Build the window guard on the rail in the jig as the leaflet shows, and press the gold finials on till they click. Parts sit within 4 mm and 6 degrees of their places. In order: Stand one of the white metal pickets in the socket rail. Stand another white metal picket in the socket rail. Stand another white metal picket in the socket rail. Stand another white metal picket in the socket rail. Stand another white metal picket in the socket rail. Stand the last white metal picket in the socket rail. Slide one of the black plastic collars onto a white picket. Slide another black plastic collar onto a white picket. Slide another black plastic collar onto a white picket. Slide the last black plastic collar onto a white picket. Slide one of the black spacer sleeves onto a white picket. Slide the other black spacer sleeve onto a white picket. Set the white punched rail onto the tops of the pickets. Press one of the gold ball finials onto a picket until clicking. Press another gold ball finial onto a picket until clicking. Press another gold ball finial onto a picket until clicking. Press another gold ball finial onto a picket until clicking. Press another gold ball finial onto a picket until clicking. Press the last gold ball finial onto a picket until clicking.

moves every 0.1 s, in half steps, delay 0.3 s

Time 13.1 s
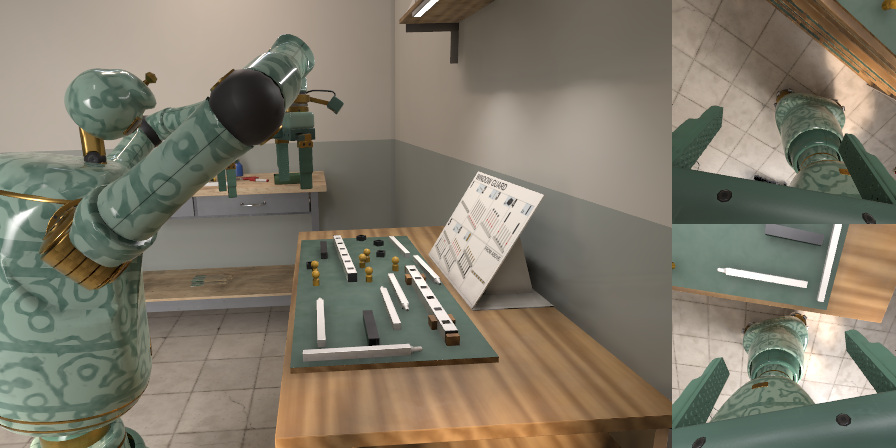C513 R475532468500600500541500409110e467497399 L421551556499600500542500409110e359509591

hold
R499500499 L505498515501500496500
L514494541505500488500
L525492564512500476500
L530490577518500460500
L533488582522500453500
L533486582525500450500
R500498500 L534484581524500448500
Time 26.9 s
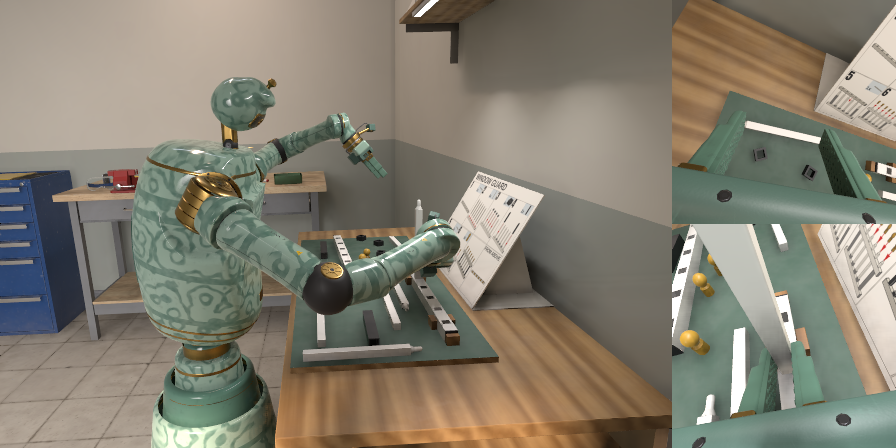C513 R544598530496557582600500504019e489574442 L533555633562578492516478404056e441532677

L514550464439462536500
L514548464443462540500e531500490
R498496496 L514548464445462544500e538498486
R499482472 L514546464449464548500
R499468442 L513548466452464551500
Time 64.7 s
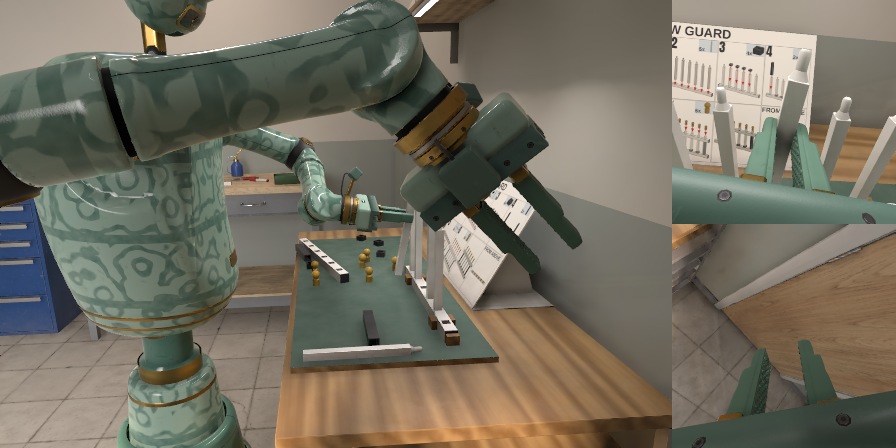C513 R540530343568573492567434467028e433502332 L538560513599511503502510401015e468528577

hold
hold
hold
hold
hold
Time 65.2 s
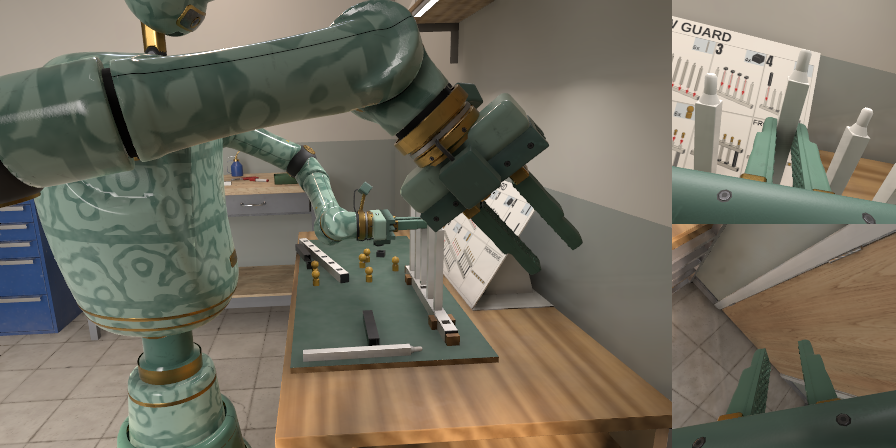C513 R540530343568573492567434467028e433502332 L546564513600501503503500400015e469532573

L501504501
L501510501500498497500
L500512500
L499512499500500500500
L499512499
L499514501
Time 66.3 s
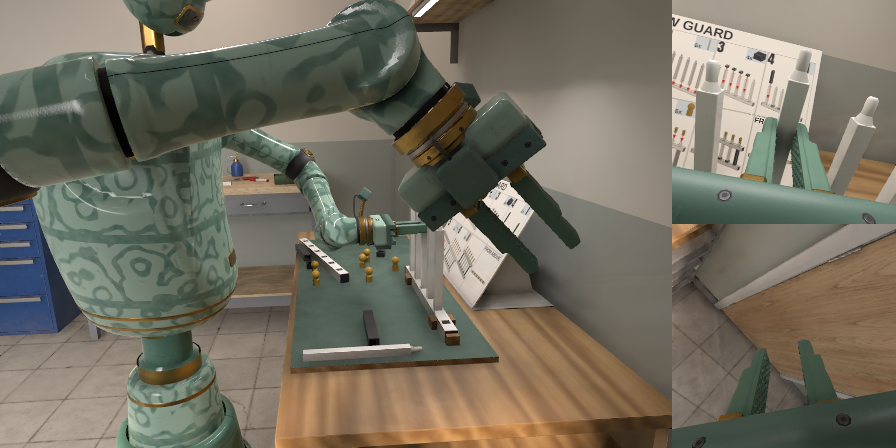C513 R539530343568573492567434467028e433502332 L546567513600499504504500400015e469534572

L499488501
L500486500
Le506490500
hold
hold
hold
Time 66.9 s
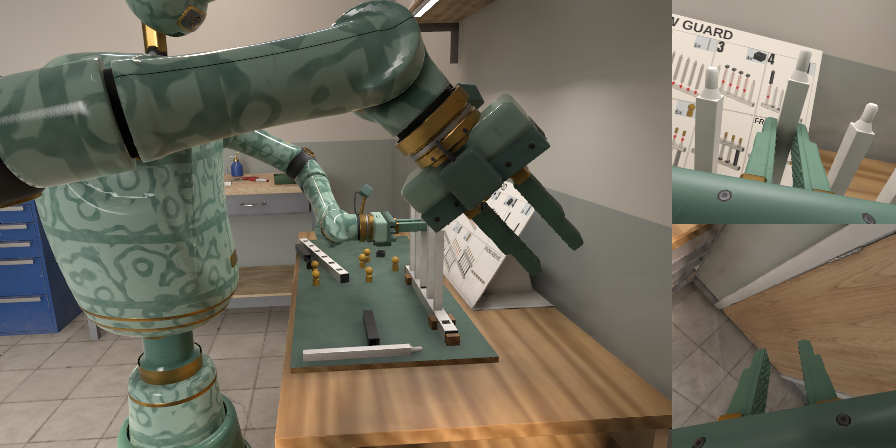C513 R540530343568573492567434467028e433502332 L546566513600501504504500400015e469533573

L499504501
L497508500
L499512499
L500512500
L500510500
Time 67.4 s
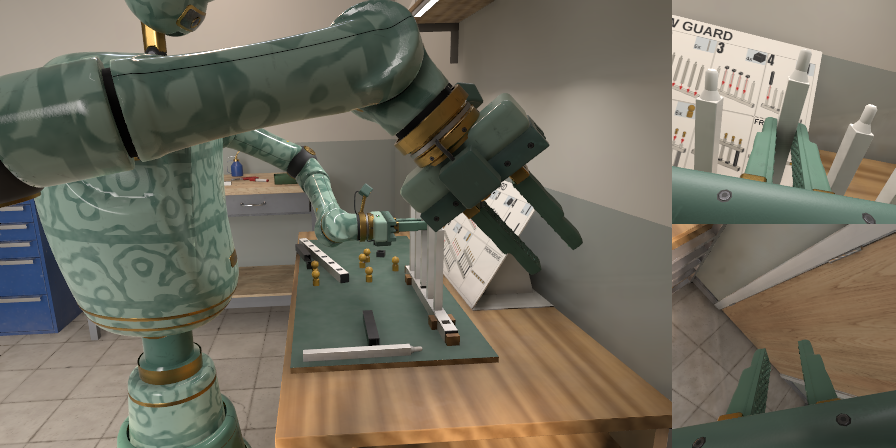C513 R540530343568573492567434467028e433502332 L546566513600501504504500400015e469533573

L499506501
L499502501
hold
hold
R490514526494494503512 L500512500
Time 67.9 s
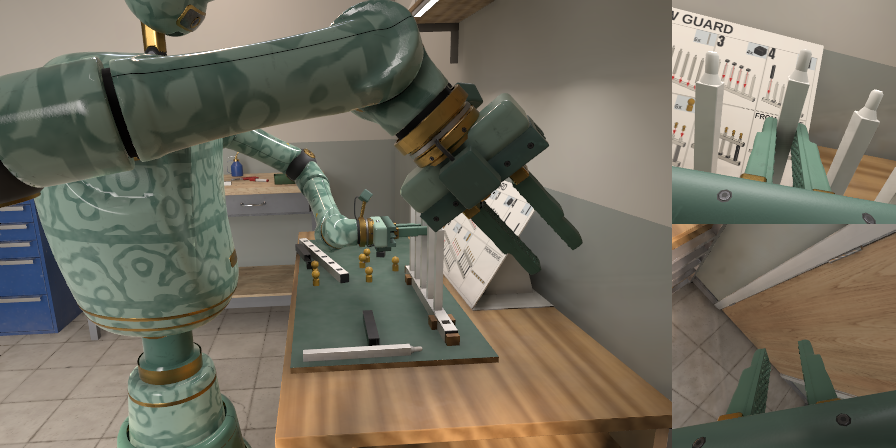C513 R540530343568573492567434467028e433502332 L546568513600501504504500400015e469534572

R479532552488486508500 L500522500
R470544570472468515500 L499518501
R467548576458450524500 L499508501499500499513
R467546570453438530500
R472538559453432533500
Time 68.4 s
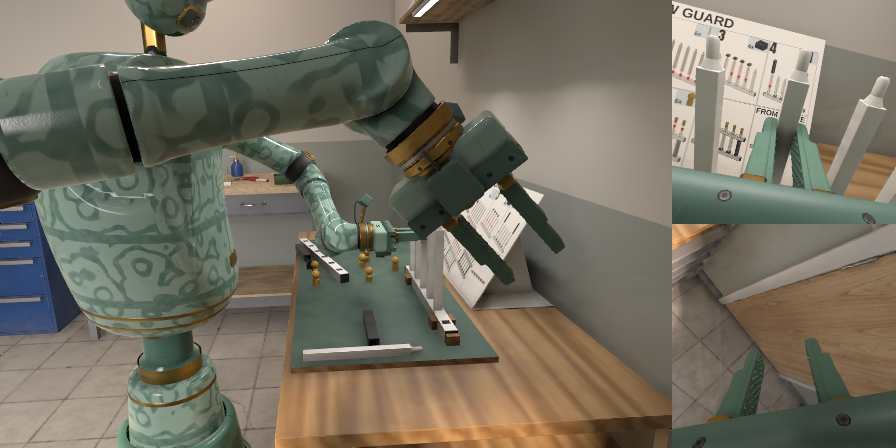C513 R537534350565575491572435477040e433502332 L546572513600501504504500400015e469536571

R475534550456430533500
R476532549459426533500
R476530546464426532500
R476530546467424532500 L494500500
R476530546470422532500 L470500502
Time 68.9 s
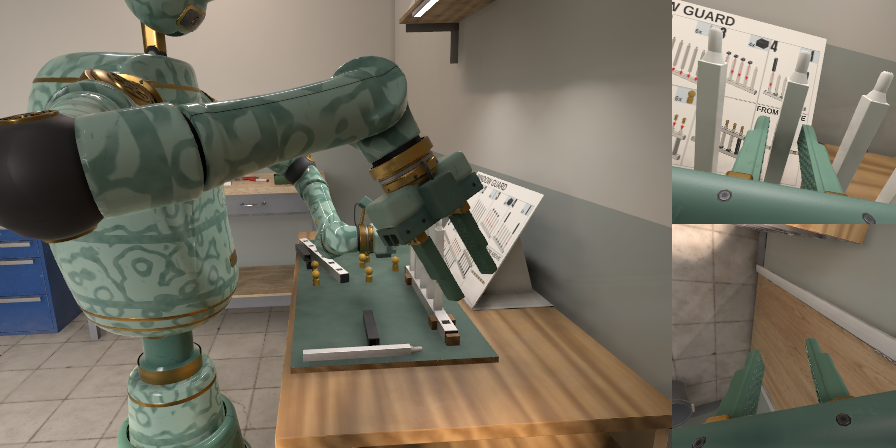C513 R529546367547588491579463550040e442509335 L546572513600500504504500400028e469537571

R475530548474420533500 L444500510501500501500e478504523
R473530549480418533500 L428498545504498504500e464488551
R475528548484420532500 L429498579509498511500e450470574
R476528546487418532500 L438502601516498523500e444444587
R475528548490416531500 L447504615524498536500e439422588
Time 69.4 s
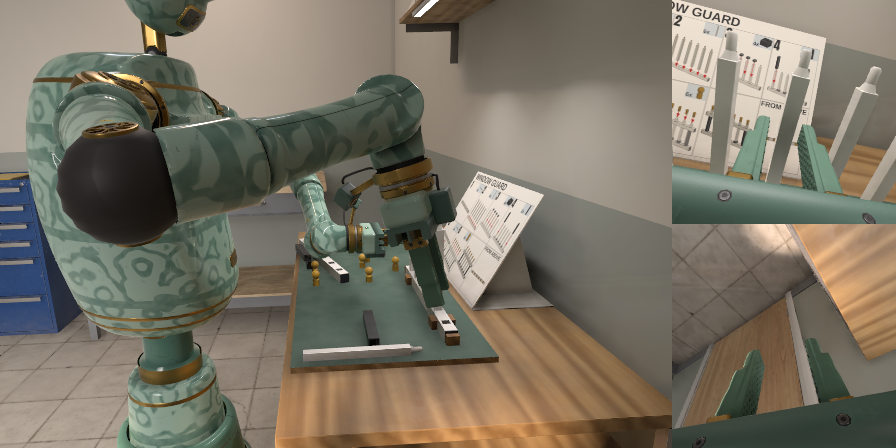C513 R522555381522597491519505598040e455512341 L536572517600502504504501400028e464536577

R475528548495416531500 L455504619528500543500e429410585
R475528545498418531500 L457504619530502544500e418410574
R475526545504418531500 L458504622530504544500e404416561
R475526548507418531500 L456504623530504547500
R475528548511416532500 L453504623527508550500
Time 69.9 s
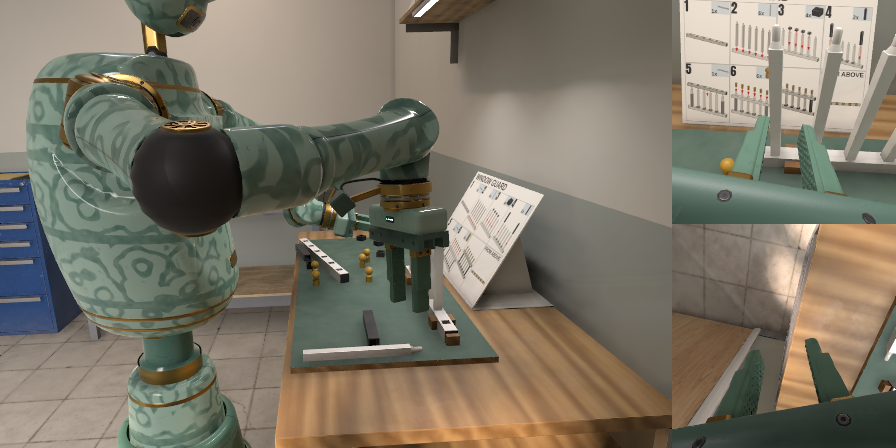C513 R516563393501600492449507585040e464512346 L523573544595529507501521402028e450521596

R476528546515418531500 L452504619524510547500
R476526546521420530500 L450500618521512542500
R475526548524420530500 L453498612515512536500
R475526548528420529500 L464498595511508524500
R475526548532422530500 L476498570506504511500
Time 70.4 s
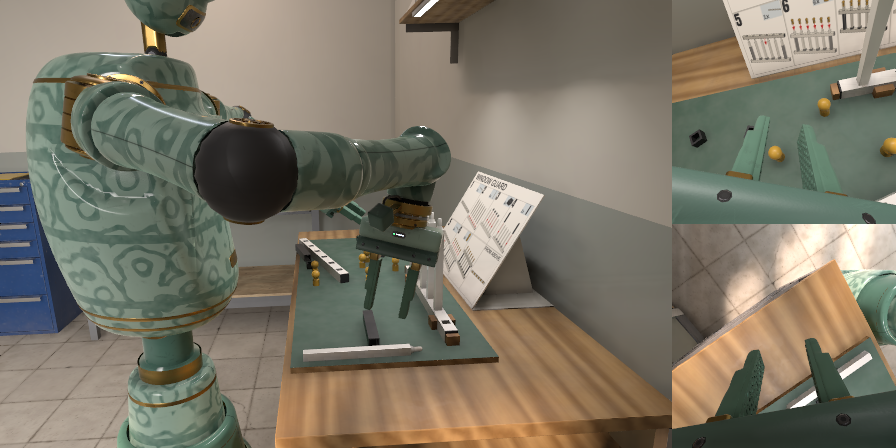C513 R509570406477597492405479524040e474512355 L510574577576564512480541411028e421504608

R476526546535424530500 L487498537503502506500
R476524546539424531500 L495500512
R476524546543428530500
R478526547546430530500
R475528550548432528500e519528553
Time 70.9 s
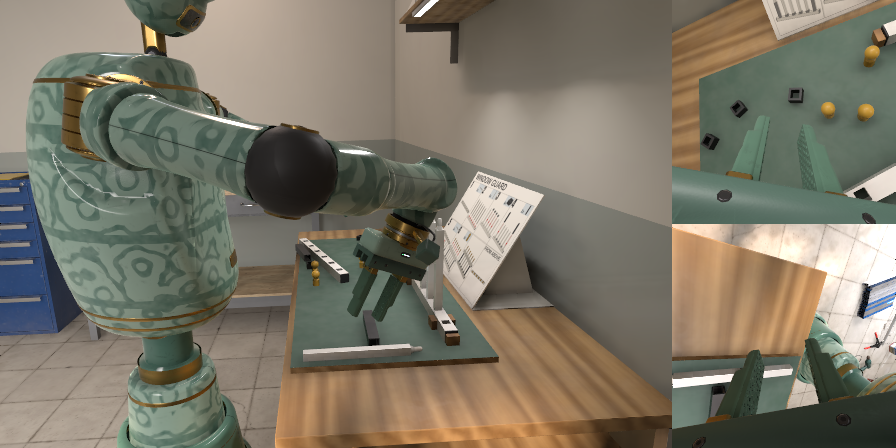C513 R502578420452588494431459440040e484514369 L503574596566574513468543415028e404502607

R471532558552436527500
R467542570550444525500
R464552576545452520500
R468554561529470513500
R479546538512490505500
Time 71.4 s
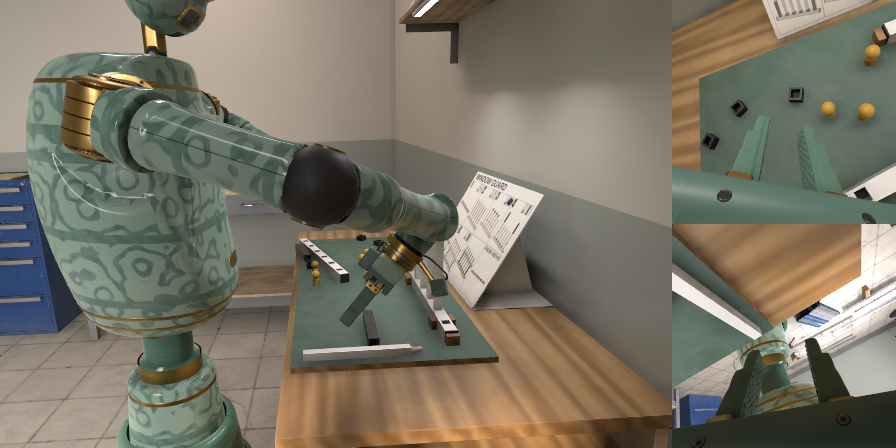C513 R496586434435576496486483403040e489519381 L503574595566574513468543415028e404502607

R489526515503498500500 L499498499
R497508503
hold
hold
R491524497
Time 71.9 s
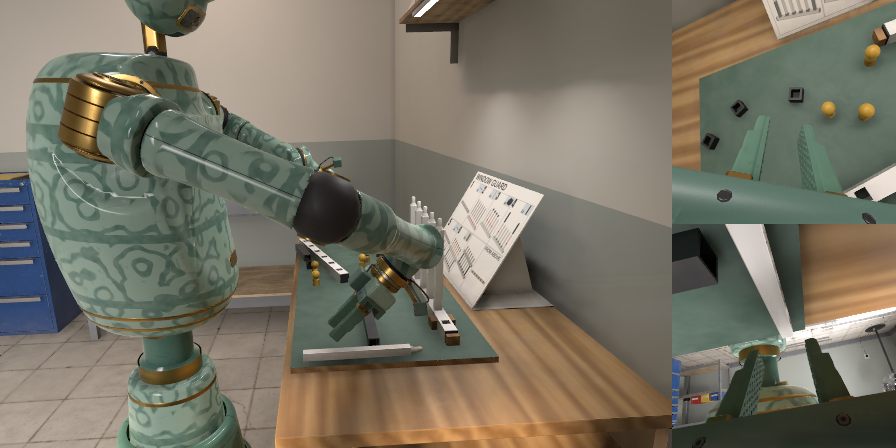C513 R490597445429571496505500400040e490529395 L503574595566574513468543416028e404502607

R483548495
R487548496501500499500
R494538497
R499522499
R500510500500500500460
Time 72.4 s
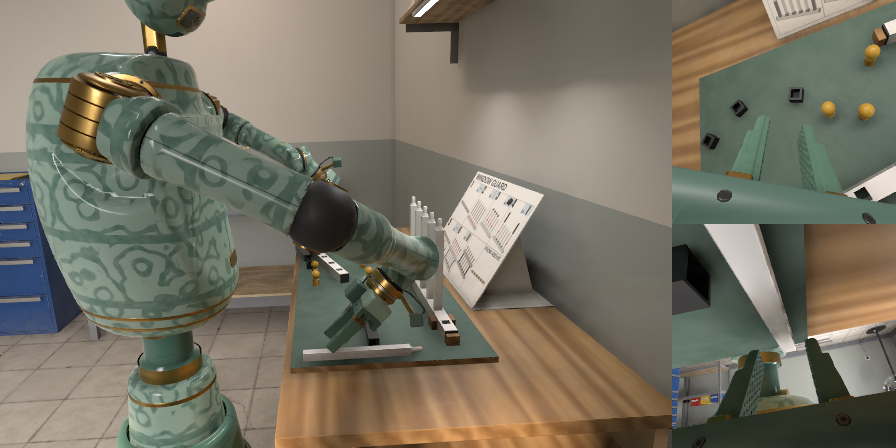C513 R488604445429571496505500400040e488532395 L503574595566574513468543415028e404502607

hold
hold
hold
R500494500
R506470500
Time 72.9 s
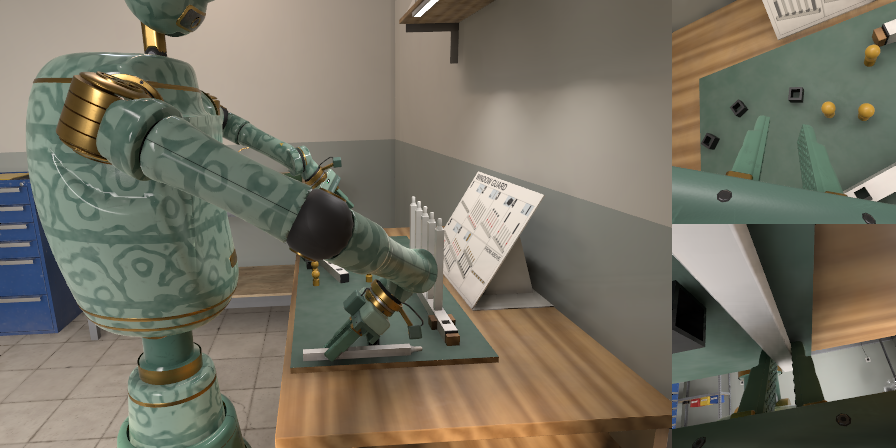C513 R488608444430571496505500400015e487535397 L503574595566574513468543415028e404502607

R516448504499506499500
R534446510483526495500
R551454515467550494500
R550468517457568493500
R540482516454576493500e494508489
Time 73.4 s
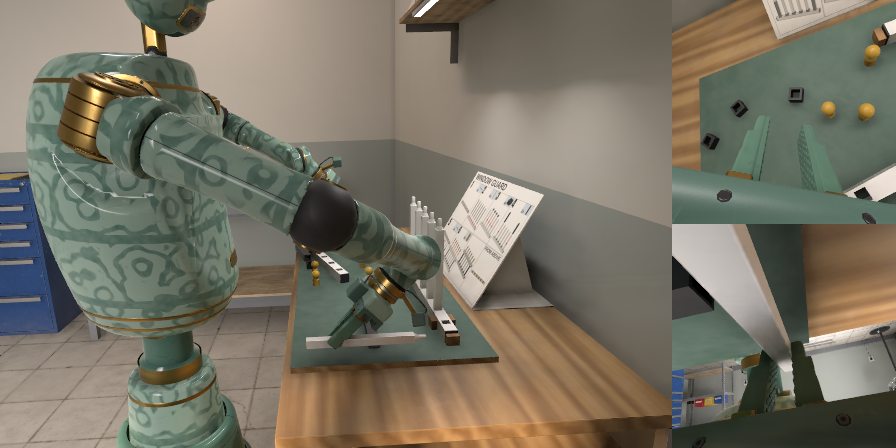C513 R490601445430572498501498400015e489531395 L503574595566574513468543416028e404502607

R533490512456580494500e489514482
R531492510456582497500
R532492513459582500500
R532494513461584504500
R532492513462584508500
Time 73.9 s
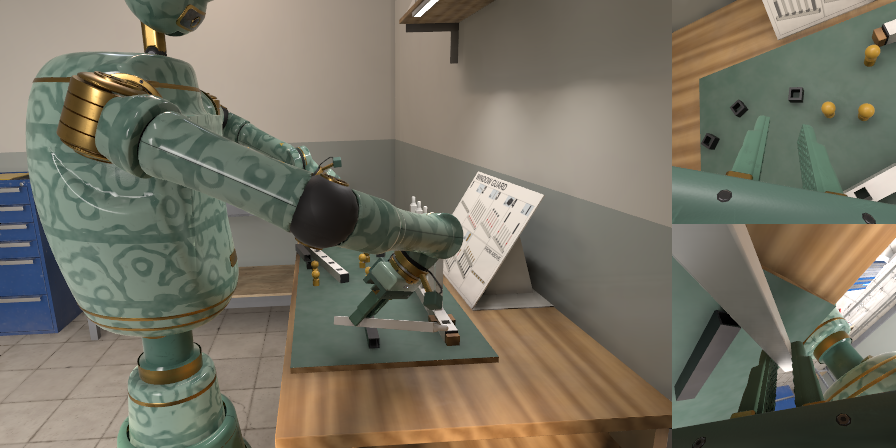C513 R502594449438577513439462430015e489530394 L503574595566574513468543416028e404501607

R533492512465586511500
R533494512466586512500
R532494513469586515500
R532492513471586519500e487522493
R533492512474586522500
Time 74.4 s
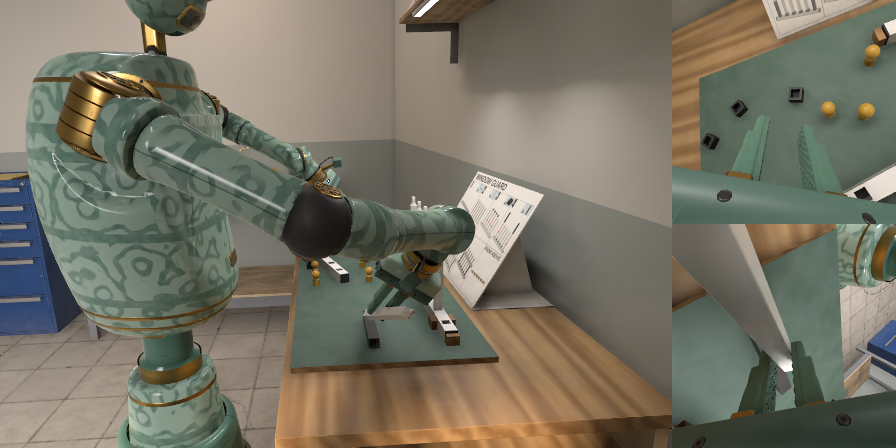C513 R512592453449581529417445510015e487532390 L503574595566574513468543415028e404501607

R533494512477586525500
R533492512478588529500
R533492512481586532500
R533492512483584533500
R533492512486584536500
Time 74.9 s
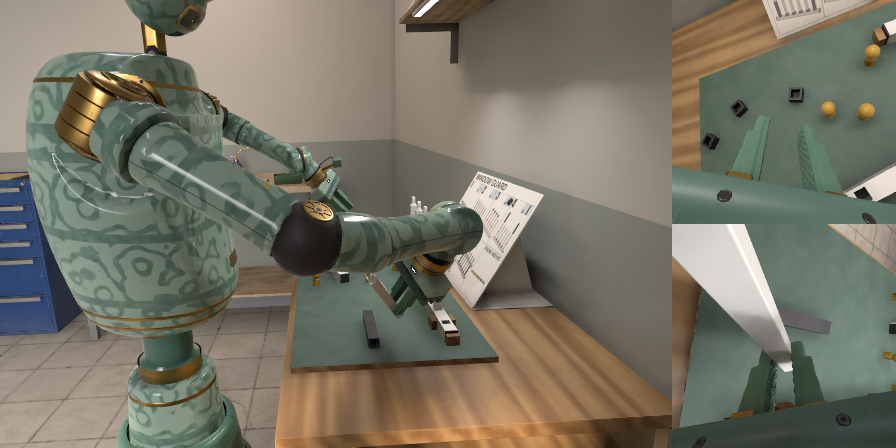C513 R521591456463581545467443576015e484537388 L503574595566574513468543415028e404501607

R534490513490586537500
R533492512493584540500e485526508
R533492512494582541500e486526512
R536494511497582544500
R537492513502578545500
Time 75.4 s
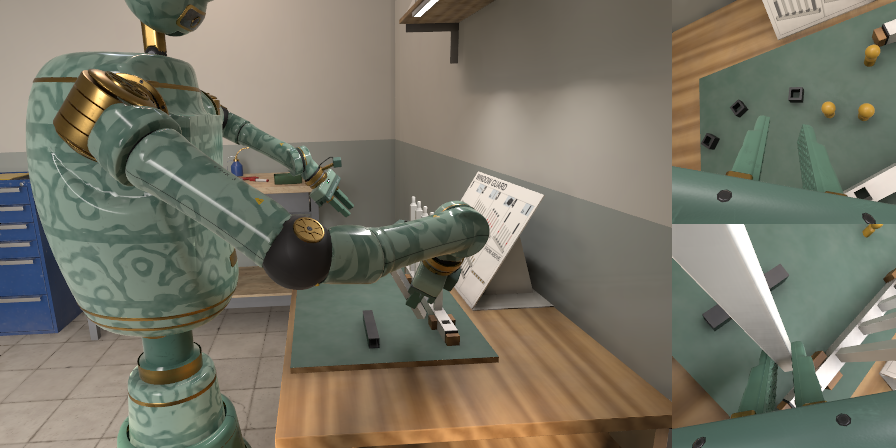C513 R530589459478578558550458575015e481541389 L503574595566574513468543415028e404501607

R546494515504574545500
R553498517504566542500
R544510517502540527500
R529520516502518510500
R512514508
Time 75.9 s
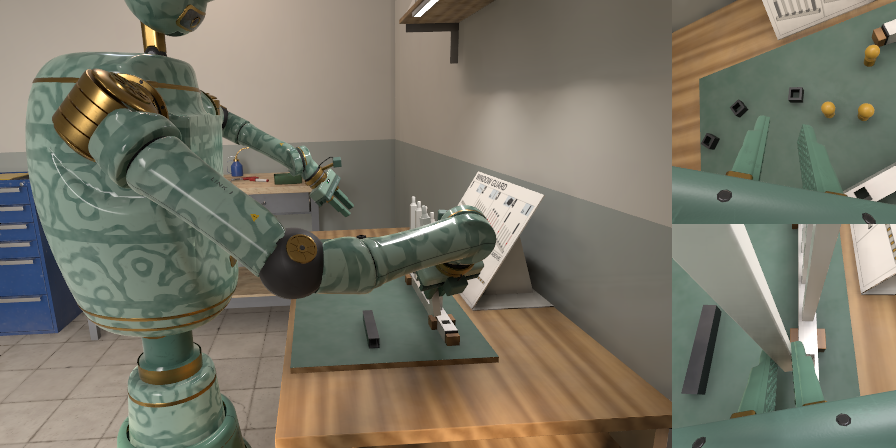C513 R541587463494572569598492517015e479546394 L503574595566574513468543416028e404502607

hold
hold
R500500500
hold
hold
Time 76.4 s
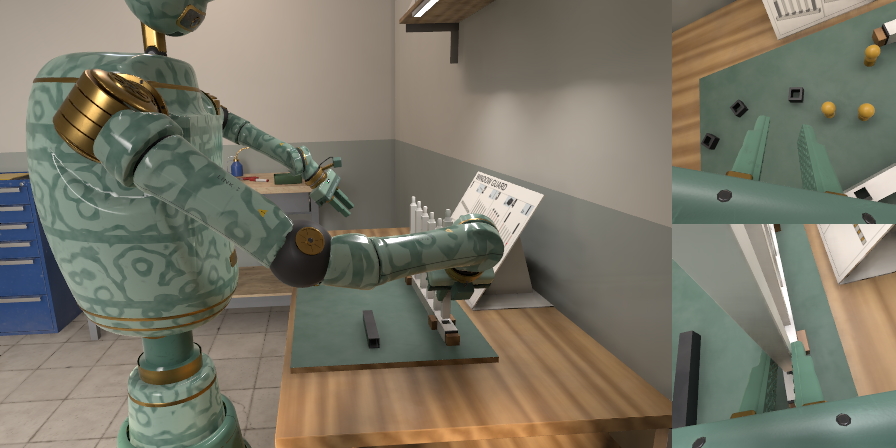C513 R547590465497571571600500504015e481545401 L503574595566574513468543416028e404502607

R500502500
R501508499
R501512499
R500514500
R500512500
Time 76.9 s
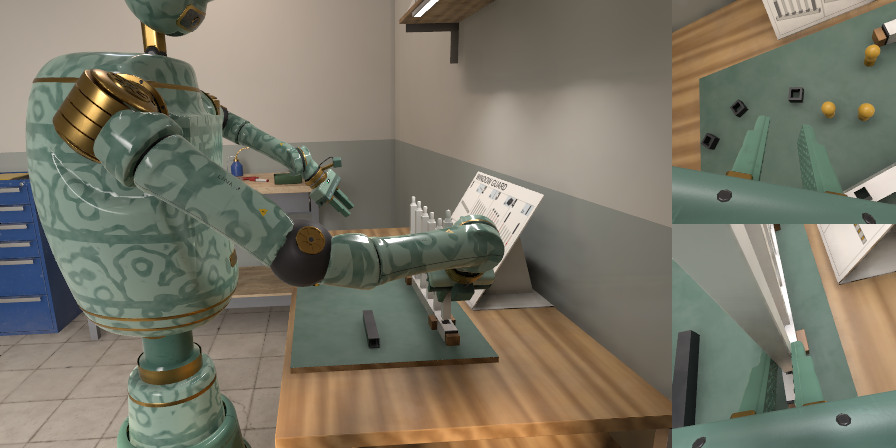C513 R547591466497571571600500504015e481545401 L503574595566574513468543416028e404502607

R500512500
R500514500
hold
R500512500497500500500
hold
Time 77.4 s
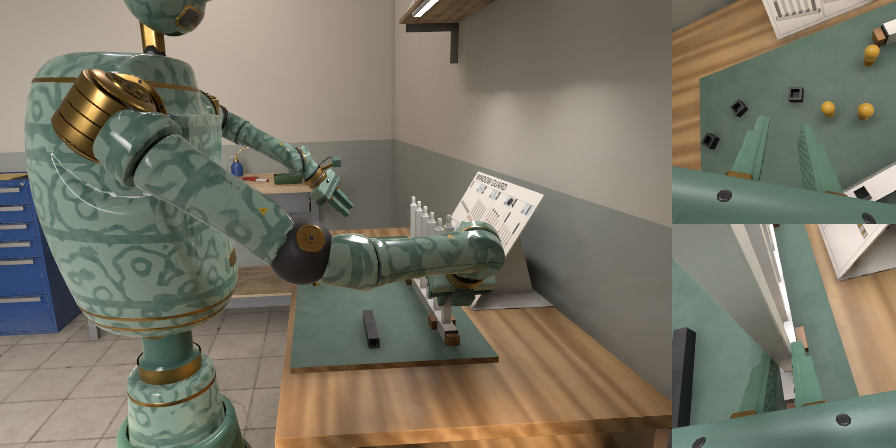C513 R547593465497570571600500504015e482545402 L503574595566574513469543416028e404502607

hold
R499510501 L512510519496492499521
R499522501 L528524540490482496500
R500518500 L543536559480460492500
R500508500500500500513 L549542570468442487500
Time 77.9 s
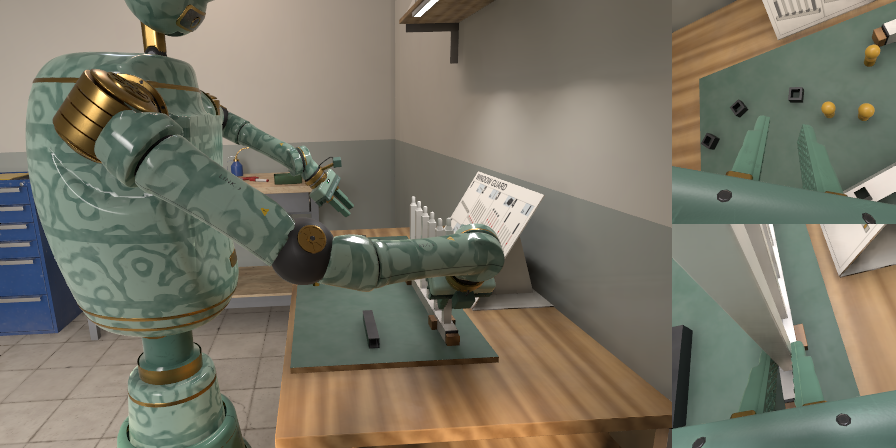C513 R547594465497571570600500504015e482545403 L503574596566574513469543415028e404502607

L551544575464432483500
L551546575463430481500
R500500500 L552548573467434480500
L549550568472442480500e580524482
L536546550483464486500e564522481
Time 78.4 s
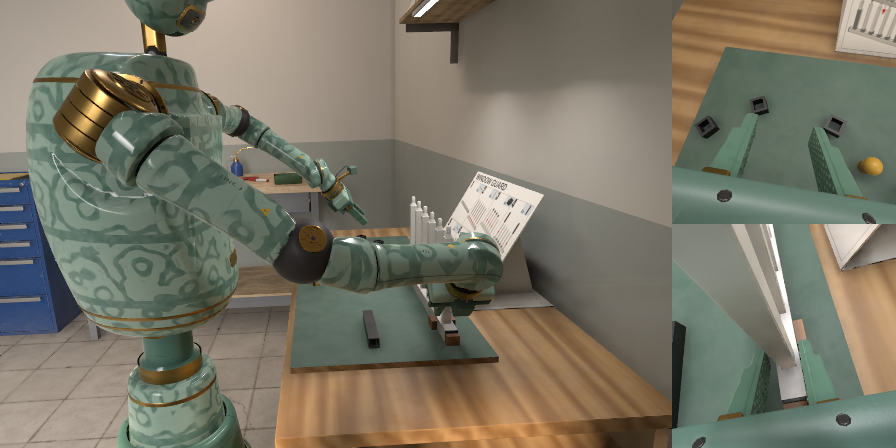C513 R547598465497571570600500504028e481545404 L516585613565572526516520403049e419503608

R498496496 L524536530493486493500
R498480479 L508520512499496499500
R498464455 L499506504
R497456427497502497500
R495456403493508493500e470510412
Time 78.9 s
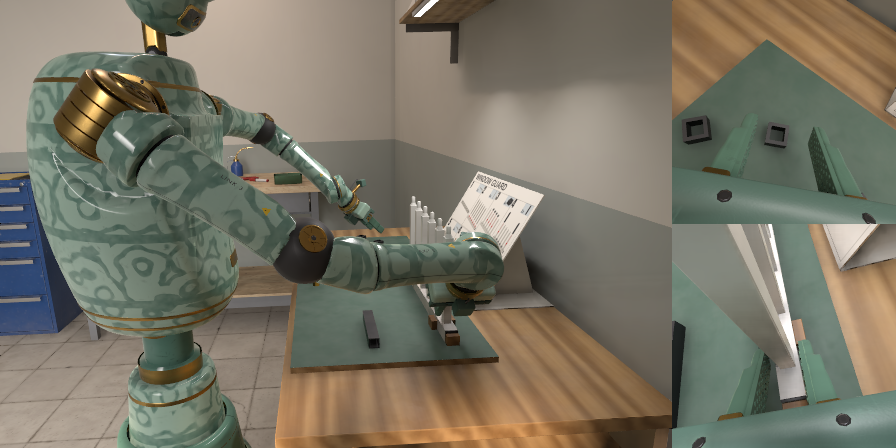C513 R547597465497571570600500504028e481545404 L526597627562570535549500413049e438509603

R492462388485516484500e453518401
R493470384477522475500
R493476381471528470500
R494476380469530469500
R494476380471530470500
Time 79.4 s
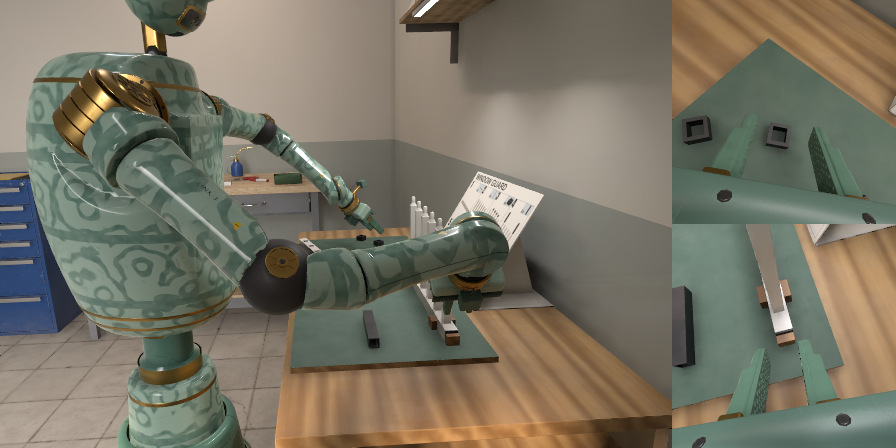C513 R547587441510577563599491496028e475547384 L526597627562570535550500413049e439510603

R494476377469530469500
R492476380469530469500
R492474380471530470500
R492474380474526473500
R490476387477522478500
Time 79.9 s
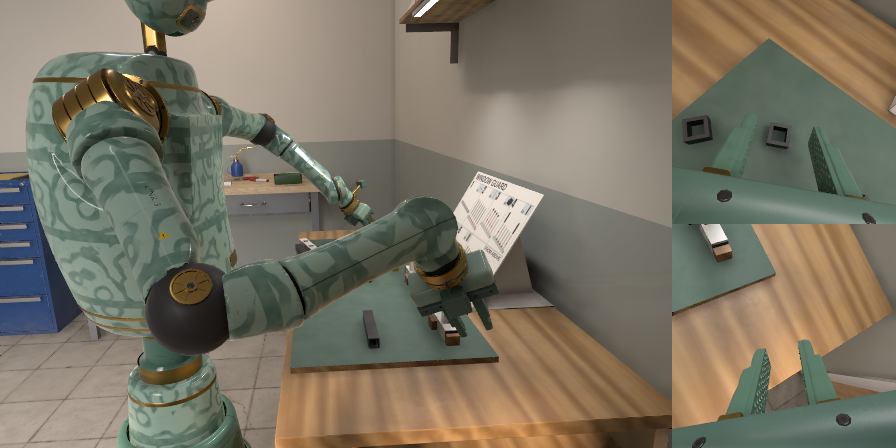C513 R545580408548582531588458476028e457546360 L526597627562570535550500413049e439510603

R491480407484516485500
R493486434493508493500
R496492466 L500500500
R498498487
hold
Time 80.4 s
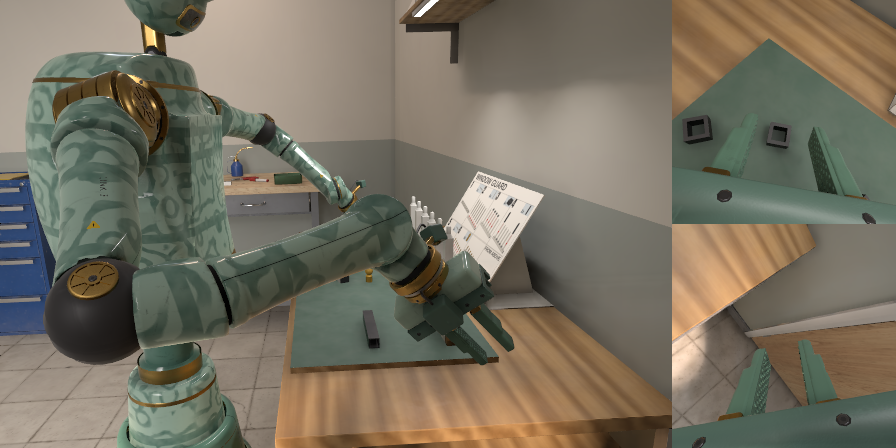C513 R542573380568574504571436471028e441541347 L526597627562570535550500413049e439510603

hold
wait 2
L507524504
L514548508
L513550507
L504540504
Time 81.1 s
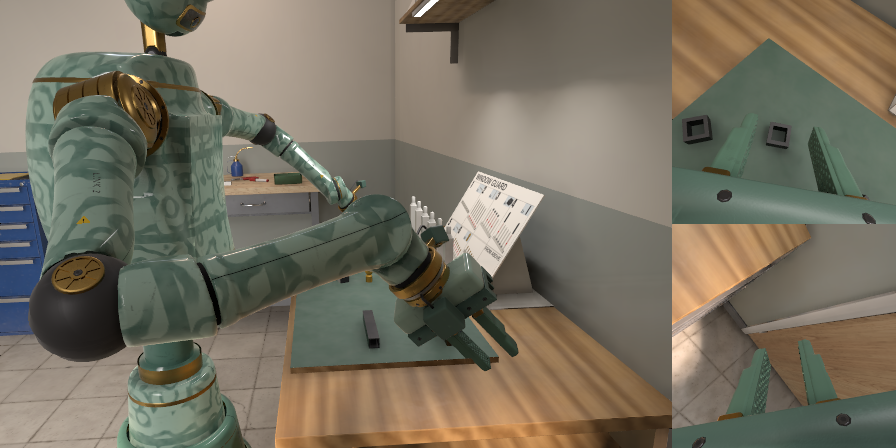C513 R542573377568574503571436471028e439539345 L526598627562570535550500413049e439510603

L499522501
L497506500500500500460
L500500500500500500460
L500500500500500500465
hold
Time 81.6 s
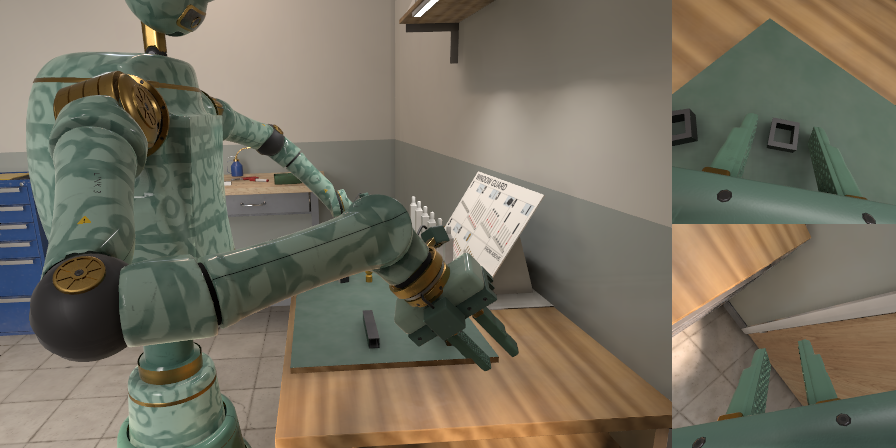C513 R542573377568574503571436471028e439539345 L528608628562570535550500413049e444518599

L500494500
L500470500
L498438496
L496412477
L496400455500502500500e456442524
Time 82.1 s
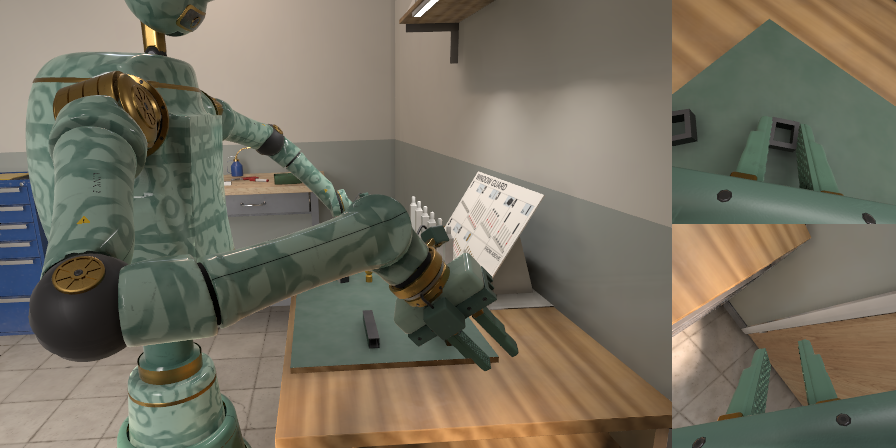C513 R542573377568574503571436471028e439539345 L529607628562570535549500413024e444518599

L495406432500506500500e458454518
L494416415499508501500
L494426401499512501500
L494432396499516501500
L493434393500516500500
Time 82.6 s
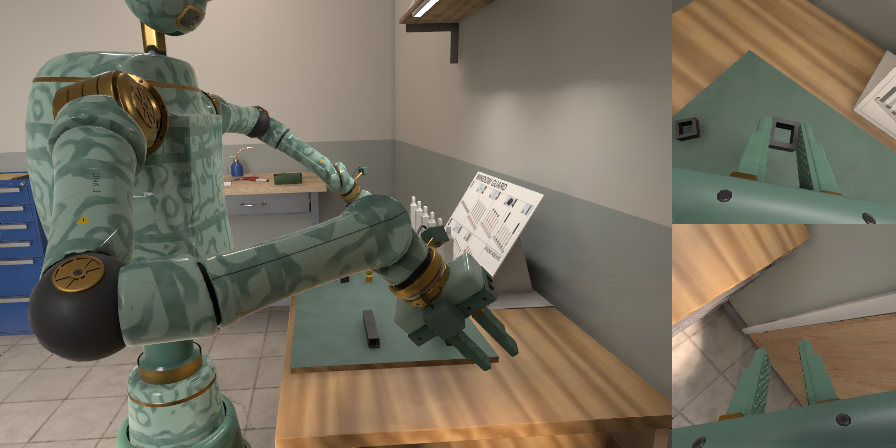C513 R542573377568573503571436471028e439539345 L528584617563570534547500412024e435505605

L495438391500516500500
L499440390499518501500
L503442388499518501500
L509446385500518500500e545478490
L514454382500516500500
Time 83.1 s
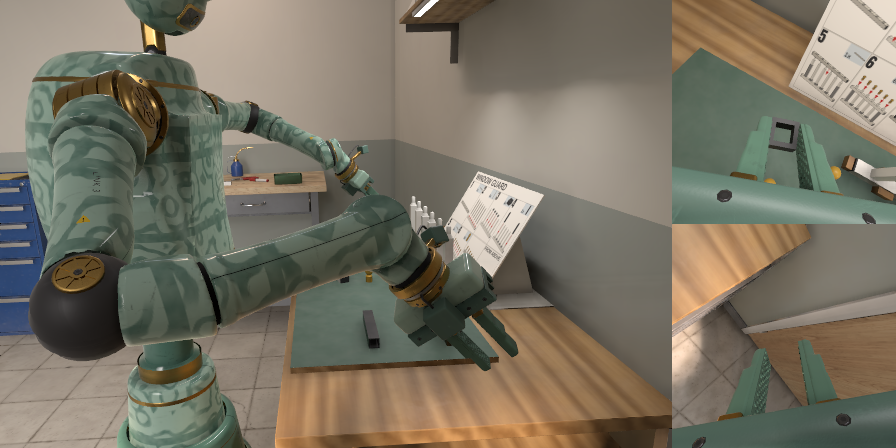C513 R542573377568574503571436471028e439539345 L526564585567571523533500405024e429500606

L523460382500516500500
R500498500 L530466380500518500500
L534472381500518500500
L536478383499518499500e586476449
L538480380500516497500
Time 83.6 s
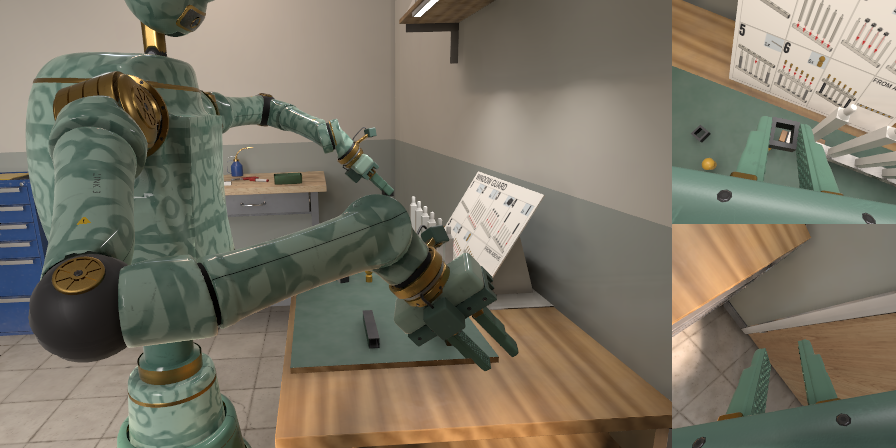C513 R542573377568574503571436471028e439539345 L530553557569571513519500402024e442496603

L540480384500512497500
L537488393499510499500
L534496408
L526510437
L516520468500502500500
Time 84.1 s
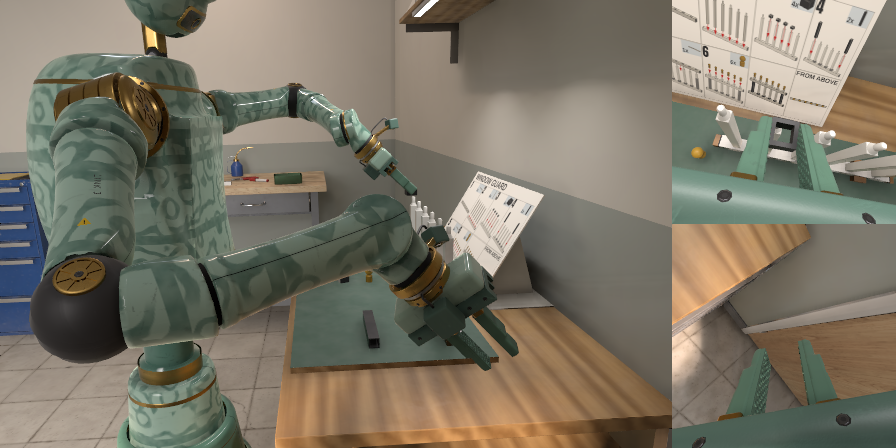C513 R542573377568574503571436471028e440539345 L540548525571570504505500400024e466491587

L508514491
hold
hold
hold
L497504500
